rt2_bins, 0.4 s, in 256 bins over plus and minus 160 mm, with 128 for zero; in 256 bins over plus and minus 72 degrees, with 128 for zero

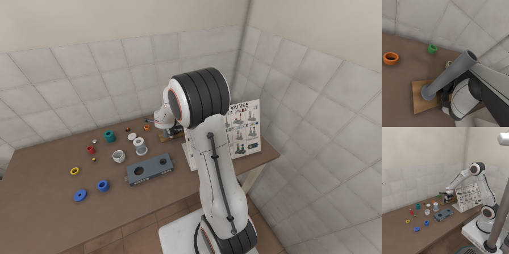R 649 -38 13, 1 0 -100, 76 -65 0, 0, tips 24 54 154, 27 77 157, 9 61 96, -14 57 86, -30 57 78. Base. Camera 16 125 737, 64 -28 -71, -40 -92 0

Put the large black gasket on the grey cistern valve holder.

0 128 127 157 128 128 128 255 128 128 128 128 128 128 128 129 125 128 129 126 128 129 126 128 128 128
